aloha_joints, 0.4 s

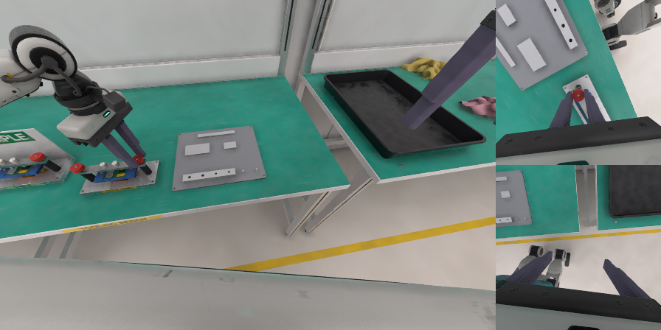R joints 135 61 -100 107 -59 111 -129, 360 -300 286, 0 0 -100, 0 -100 0, 128. L joints 77 68 -68 112 -92 101 127, 413 336 80, 0 1 -100, -99 11 0, 28. Torso joints 290. Base. Camera 143 5 444, 59 4 -81, 6 -100 0
[1.336, 1.183, -1.189, 1.955, -1.599, 1.756, 2.209, 0.22, 2.354, 1.061, -1.737, 1.874, -1.036, 1.944, -2.258, 1.00, 0.290, 0.000, 0.000, 0.000]

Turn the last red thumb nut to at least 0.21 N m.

[1.320, 1.185, -1.171, 1.961, -1.601, 1.757, 1.357, 0.00, 2.354, 1.062, -1.737, 1.875, -1.036, 1.944, -2.258, 1.00, 0.290, 0.000, 0.000, 0.000]
